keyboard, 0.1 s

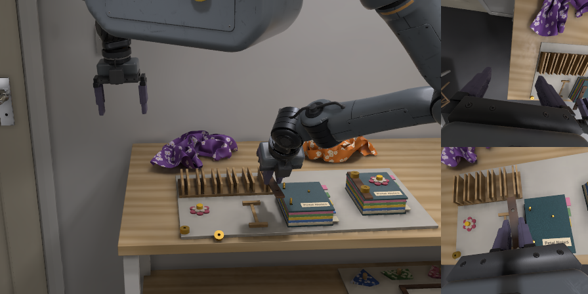R 127 624 1356, -11 80 59, 98 0 17, 19. L -235 505 1491, 5 100 5, 100 -5 -1, 94. Base. Camera 731, 0 38 93, 100 -1 0

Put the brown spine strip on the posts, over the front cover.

R> d10 f4 w3 e1 x19
